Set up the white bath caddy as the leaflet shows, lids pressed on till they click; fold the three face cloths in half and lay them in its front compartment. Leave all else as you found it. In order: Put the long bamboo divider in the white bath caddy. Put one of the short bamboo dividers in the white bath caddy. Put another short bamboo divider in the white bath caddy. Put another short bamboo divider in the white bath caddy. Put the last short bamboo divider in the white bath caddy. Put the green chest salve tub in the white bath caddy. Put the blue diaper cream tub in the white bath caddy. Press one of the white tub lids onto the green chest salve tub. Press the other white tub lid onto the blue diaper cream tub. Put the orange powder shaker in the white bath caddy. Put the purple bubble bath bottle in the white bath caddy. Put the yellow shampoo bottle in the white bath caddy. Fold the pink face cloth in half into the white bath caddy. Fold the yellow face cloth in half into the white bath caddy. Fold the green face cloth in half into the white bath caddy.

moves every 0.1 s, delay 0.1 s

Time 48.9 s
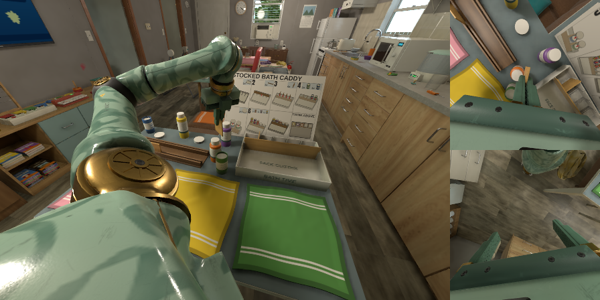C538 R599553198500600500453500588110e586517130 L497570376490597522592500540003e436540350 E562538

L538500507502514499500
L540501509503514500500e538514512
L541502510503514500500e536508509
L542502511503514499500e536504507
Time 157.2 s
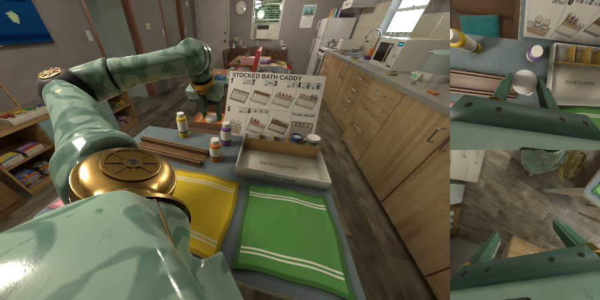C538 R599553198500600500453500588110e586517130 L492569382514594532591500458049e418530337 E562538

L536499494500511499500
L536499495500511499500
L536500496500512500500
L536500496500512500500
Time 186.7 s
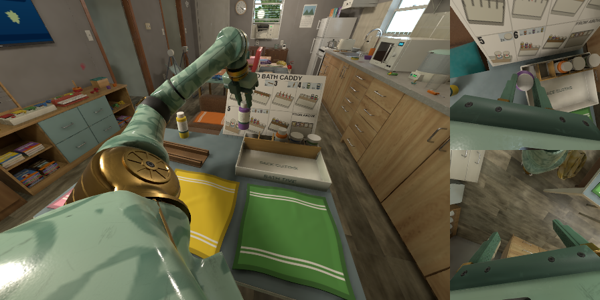C538 R599553198500600500453500588110e586517130 L520563396526591532578500438031e448550354 E562538

L530498494500504500500
L529500494500503500500
L528501493499503500500
L527503494499503501500
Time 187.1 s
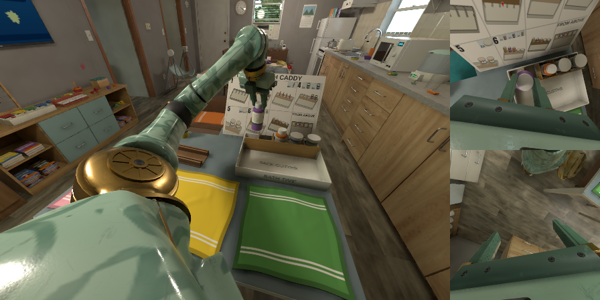C538 R599553198500600500453500588110e586517130 L535563393527592529574500433031e466555356 E562538

L524506495499502501500
L516509497499501501500
L507510498
L501506499
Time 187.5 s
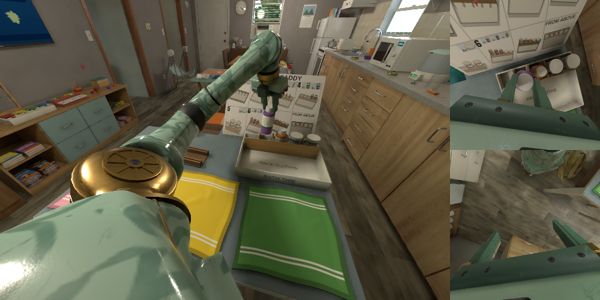C538 R599553198500600500453500588110e586517130 L543567392525593528573500432031e473557356 E562538

hold
hold
hold
L499502500
L500505500
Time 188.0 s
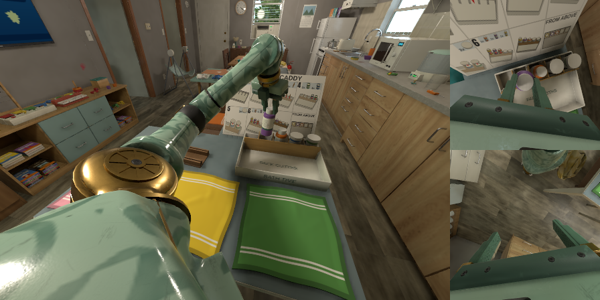C538 R599553198500600500453500588110e586517130 L543568392526593528573500432031e473558356 E562538

L500509500
L500512499
L499512499
L499512499
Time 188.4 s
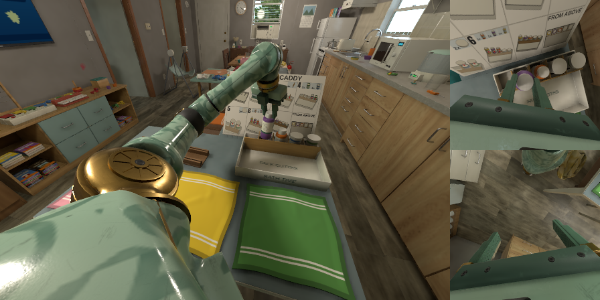C538 R599553198500600500453500588110e586517130 L543573392526593528573500432031e471560355 E562538

L500513500
L500513500
L500513500
L499512499
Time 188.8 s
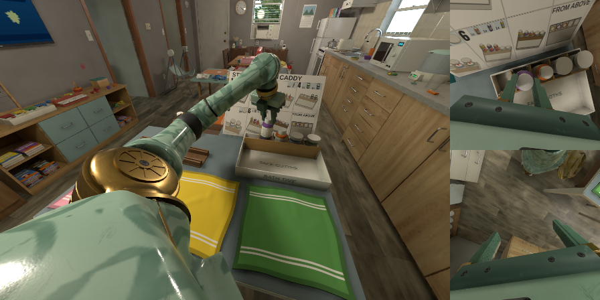C538 R599553198500600500453500588110e586517130 L543579392526593527573500432031e470563354 E562538

L499509499
L500506499
L500503500
hold
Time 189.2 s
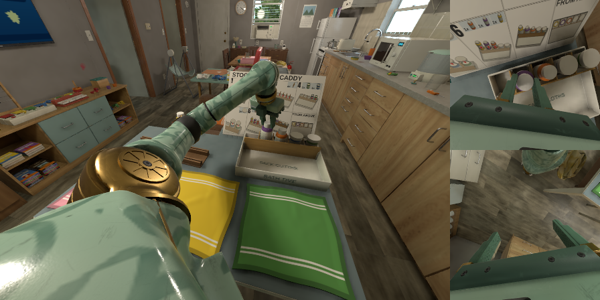C538 R599553198500600500453500588110e586517130 L543582392525593528573500432031e469565354 E562538

hold
L499499499
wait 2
L500500500
L500501500
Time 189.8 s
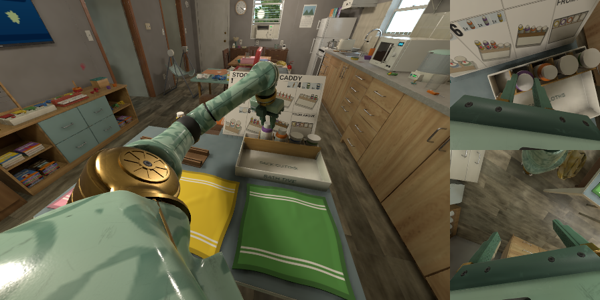C538 R599553198500600500453500588110e586517130 L543583392526593528573500432031e469565354 E562538

L499502499
L499501499
L499501500
hold
